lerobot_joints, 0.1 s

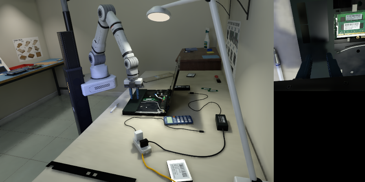R joints 84 34 116 0 30 -129, 112 -471 59, 0 0 -100, 71 -70 0, 31. Torso joints 454. Base. Camera -404 -1427 505, 46 82 -35, 85 -52 -9
{"j1.pos": 83.7, "j2.pos": 34.2, "j3.pos": 115.9, "j4.pos": 0.2, "j5.pos": 29.9, "j6.pos": -129.3, "grip.pos": 28, "t1.pos": 454.2, "forward.pos": 0.0, "left.pos": 0.0, "turn_left.pos": 0.0}

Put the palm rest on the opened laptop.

{"j1.pos": 83.7, "j2.pos": 34.9, "j3.pos": 115.9, "j4.pos": 0.2, "j5.pos": 29.1, "j6.pos": -129.3, "grip.pos": 28, "t1.pos": 454.2, "forward.pos": -0.2, "left.pos": 0.0, "turn_left.pos": 0.0}
